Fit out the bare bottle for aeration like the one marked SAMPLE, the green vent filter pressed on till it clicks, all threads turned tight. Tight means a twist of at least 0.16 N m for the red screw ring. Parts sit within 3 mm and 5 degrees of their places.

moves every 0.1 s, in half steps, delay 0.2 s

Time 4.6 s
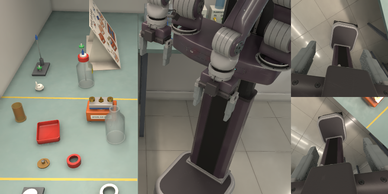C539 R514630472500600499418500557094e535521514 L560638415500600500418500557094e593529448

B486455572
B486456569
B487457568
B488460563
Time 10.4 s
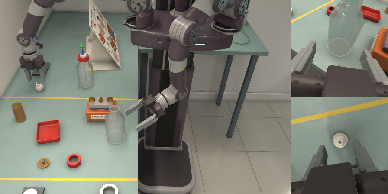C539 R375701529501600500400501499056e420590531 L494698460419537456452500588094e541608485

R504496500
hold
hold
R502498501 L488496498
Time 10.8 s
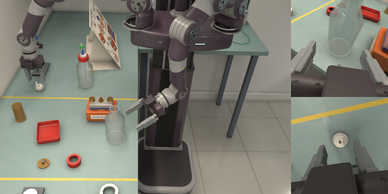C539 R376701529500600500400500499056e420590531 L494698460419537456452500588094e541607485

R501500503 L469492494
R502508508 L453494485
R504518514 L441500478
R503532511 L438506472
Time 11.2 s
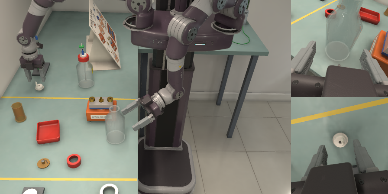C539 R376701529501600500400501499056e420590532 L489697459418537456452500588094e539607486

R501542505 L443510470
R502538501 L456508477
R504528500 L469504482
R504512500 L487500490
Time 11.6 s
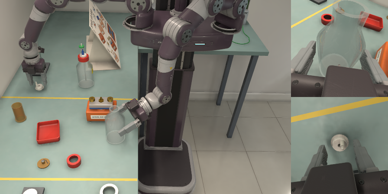C539 R376709531501600500400501499056e419596533 L476699452418537456452500588094e535610488

L498500499
hold
hold
R502498501499500502460 L502498501500500500460
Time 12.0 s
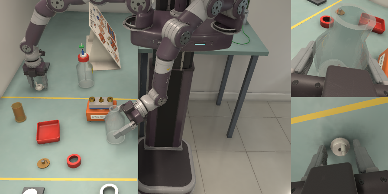C539 R376712531501600500400501499056e419600533 L473700451419537456452500588094e535611488

R502498501499500502460 L502498501500500500460
R502498501500500500465 L502498501500500500460
L502498501500500500490
R502496501 L502498501500500500490
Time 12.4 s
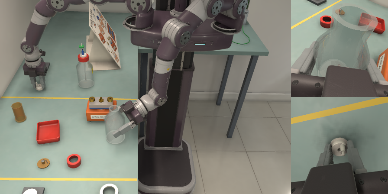C539 R376712531500600500400500499032e419600533 L473700451419538456452500588084e535611488

R502482501 L502498501500500500490
R505464499
R513434494
R522412485500498500500
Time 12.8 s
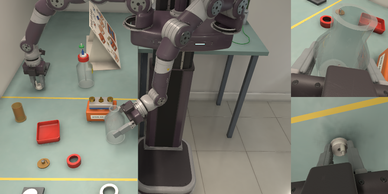C539 R376710531500600500400500499032e419599533 L473700451419538456452500588084e535611488

R535404474501496498500
R549408463501494498500
R560414456499494497500
R567424451499494497500
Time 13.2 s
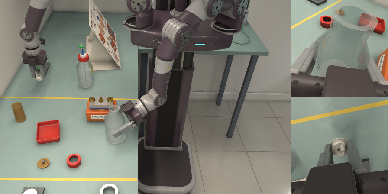C539 R383689525499600500400499496032e424575529 L473700451419537456452500588084e535612488

R573434445499492497500
R578440441499490497500
R580448440499490497500
R584454437499492497500
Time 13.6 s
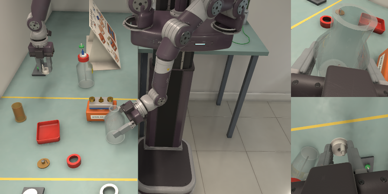C539 R396676515499600500400499492032e431561523 L473700450419537456452500588084e535612488

R585458436500492500500
R585462436501490498500
R585466436499490497500
R587470437499490497500
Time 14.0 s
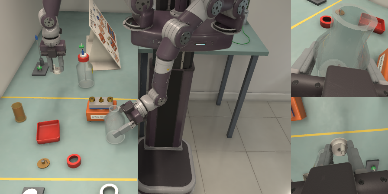C539 R414666501499600501401499485032e443548515 L473700450418537456452500588084e535612488

R588472435498490499500
R586474434498490499500
R588478435499490497500
R589480433499490497500
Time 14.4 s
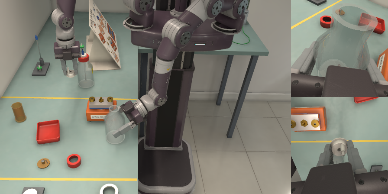C539 R433660487499600501403499478032e456541506 L473700450419537456452500588084e534612488

R590484431498490499500
R589488433498490499500
R589490433499490497500
R587492432499490497500
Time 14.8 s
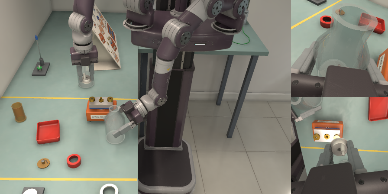C539 R452657472499600501404499470032e470537498 L473700450419538456452500588084e534612488

R586498434498492499500
R580504440498492499500
R559510458498494496500
R534512476498496496500
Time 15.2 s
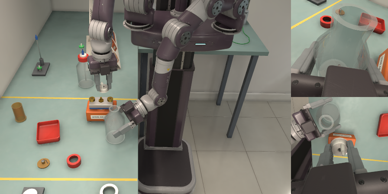C539 R471656458499600501407499464032e481538491 L473700450419538456452500588084e534611488

R518508489
hold
hold
hold
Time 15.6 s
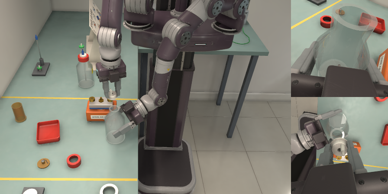C539 R477658453500600500408500462032e485540486 L473700450419538456452500588084e534611488

hold
hold
R502498504
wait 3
R505512503
R507526504501500503500
R507540504
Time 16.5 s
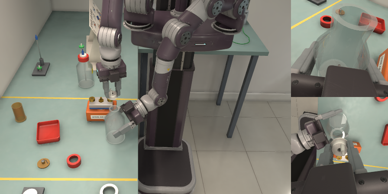C539 R477659453500600500408500462032e485540486 L473700450419538456452500588084e534611488

R508550502498500503500
R507544504
R504532505
R502524504
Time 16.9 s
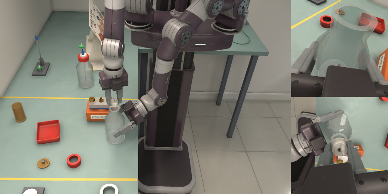C539 R479669453498600500408498462032e485546481 L473700450419538456452500588084e534611488

R502516501
hold
hold
hold
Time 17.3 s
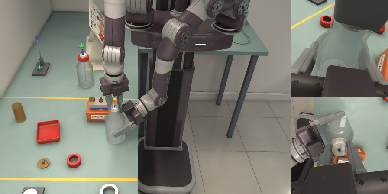C539 R479674453498600500408498462032e485551477 L473700450419538456452500588084e534611488

R503498502500500500518
hold
hold
hold
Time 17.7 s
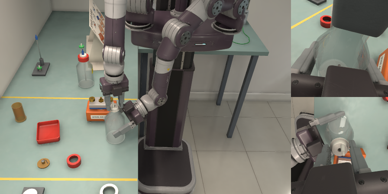C539 R479674453498600500408498462049e485551477 L473700450419538456452500588084e534611488

R501490503
R501476503
R500452500
R498424496500498500500
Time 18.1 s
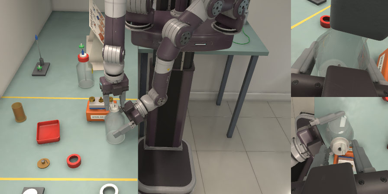C539 R479672453498600500408498462050e485549478 L473700450419538456452500588084e534611488

R481424485500488500500
R452452459501472498500
R432488438503462499524
R426522432503460499500
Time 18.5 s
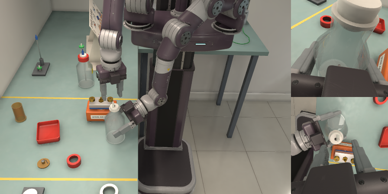C539 R475659450498600499410498456050e486542485 L473700451419538456452500588084e534612488

R428546436500460500500
R434558442497462501500
R440566447497464501500
R445574450499468502500
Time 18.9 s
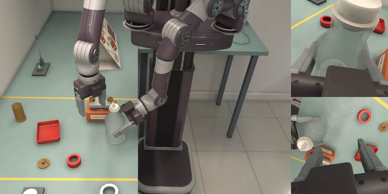C539 R459665435500600501428501431074e476551477 L473700450419538456452500588084e534611488

R448582454499472502500
R454588460497474501500
R463592468497478501500
R473592475497484501500
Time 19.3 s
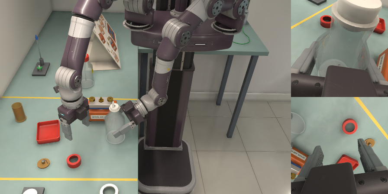C539 R447682424501600501447501416074e467570468 L473700450419538456452500588084e534611488

R483580486498490503500
R494556494498496503500
R500532500
R501512503497500501500
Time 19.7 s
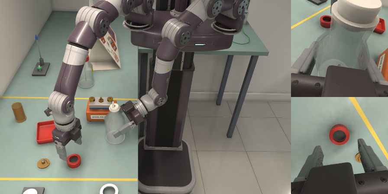C539 R442701419500600501456501410074e463595464 L473700450419538456452500588084e534611488

hold
hold
hold
R504508500
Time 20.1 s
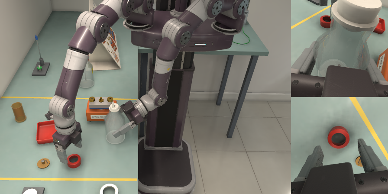C539 R441703419500600500456500410074e463597464 L473700450419538456452500588084e534611488

R509520500
R509534500
R509542500
R506538501
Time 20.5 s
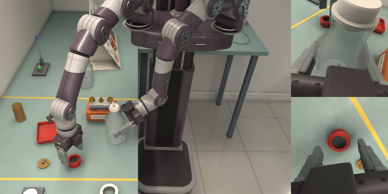C539 R442707419500600500456500410074e463599464 L473700450419538456452500588084e534611488

R503526502
R501512503
hold
hold
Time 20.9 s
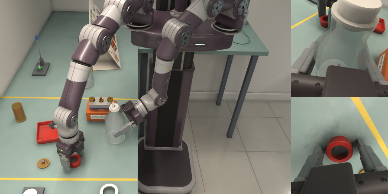C539 R443715419500600500456500410074e464608464 L473700450419538456452500588084e534611488

R503496502500500500460
R503496502500500500460
R502498501500500500460
R501498503500500500490
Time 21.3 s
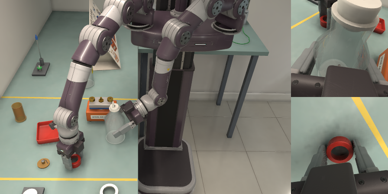C539 R443715419500600500456500410051e464608464 L473700450419538456452500588084e534611488

R502494504500500500490
R502482504500500500490
R503466502
R504438505500498500500
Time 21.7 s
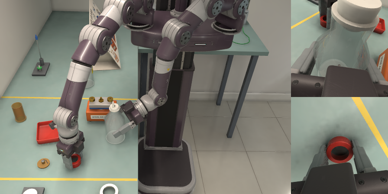C539 R443714419500600500456500410051e464608464 L473700450419538456452500588084e534611488

R508414509500494500500
R516398516500492500500
R524396523503488499500
R532398529503484499500
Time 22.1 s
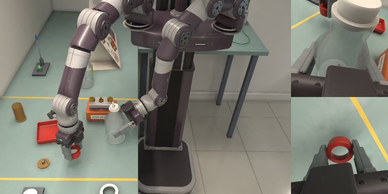C539 R444700420500600499459499409051e464594464 L473700450419538456452500588084e534611488

R539404536503480499500 L503498502
R547408543503474499500
R553416549503472499500
R559422554501468498500
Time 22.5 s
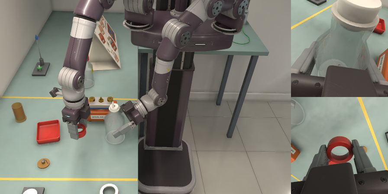C539 R451678426499600499471499404051e468570468 L473700450418537456452500588084e534611488

R563430559501466498500
R563440559503466499500
R564448562503464499500
R564460562503464499500
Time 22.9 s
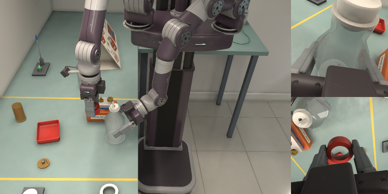C539 R463662438499600499495499400051e477551478 L473700450418537456452500588084e534612488

R560472557501466498500
R547486543501474498500
R531496527503484499500
R517500514503492499500
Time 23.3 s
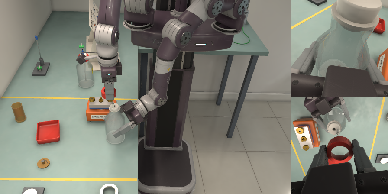C539 R477655452499600499522499403051e486539489 L473700450419538456452500588084e534612488

hold
hold
hold
R502512504
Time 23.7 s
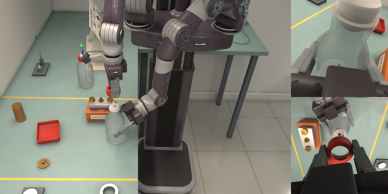C539 R479655453500600500526500403051e487538489 L473700450419538456452500588084e534611488

R502528504
R503546502
R503556502498500499500
R503554502
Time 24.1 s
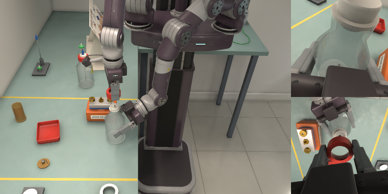C539 R479661453500600501526501403051e486542485 L473700450419538456452500588084e534611488

R503544502
R502534504
R502528504
R502522504
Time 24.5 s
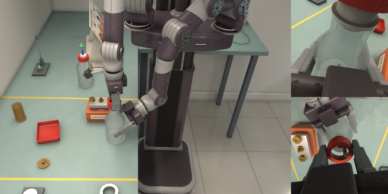C539 R479671453500600500526500403051e485549480 L473700450419538456452500588084e534611488

R503514502499504502500
R502506501499522502500
R502500501500546500500
R502498501500576500500
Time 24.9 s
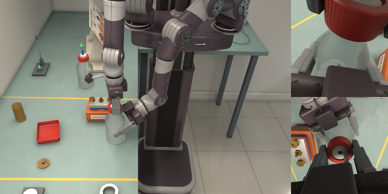C539 R479676453500600500519500402051e484553477 L473700450419538456452500588084e534611488

R503498502500598500500
R503498502500608500500
R502498504499610502500
R502498504500610500500
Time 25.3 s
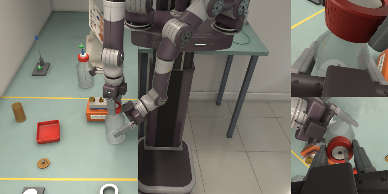C539 R479676453500600500452500412051e484553477 L473700450419538456452500588084e534611488

R502498504500608500500
R502498504502608501500
R502500504502608501500
R502500504500608500500
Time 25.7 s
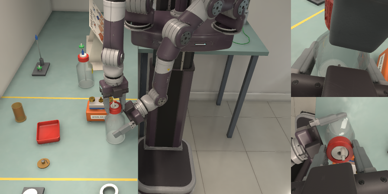C539 R479676453500600499403500477051e484553477 L473700450418537456452500588084e535611488

R504500505500608500500
R504500505503608499500
R504500505503610499500
R504500505500608500500
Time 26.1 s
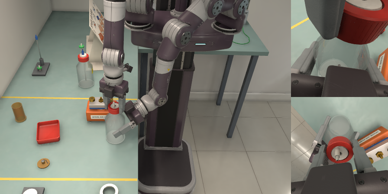C539 R479676453500600499412500548051e484554477 L473700450418537456452499588084e535611488

R504500505500608500500
R504500505501608498500
R503500502501608498500
R503500502503608499500
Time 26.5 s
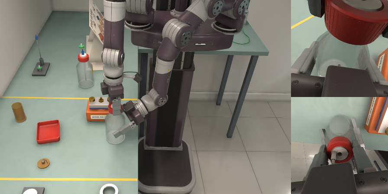C539 R479677453500600499477501597051e484554477 L473700450418537456452499588084e535611488

R505500503503604499500
R505500503501586498500
R505500503501560498500
R505500503503532499500
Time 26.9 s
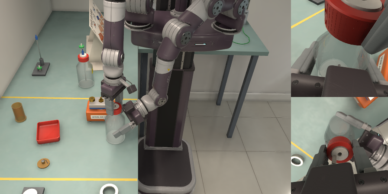C539 R479677453500600499554501584051e484554477 L473700450418538456452499588084e535611488

hold
hold
hold
R502498501500500500500
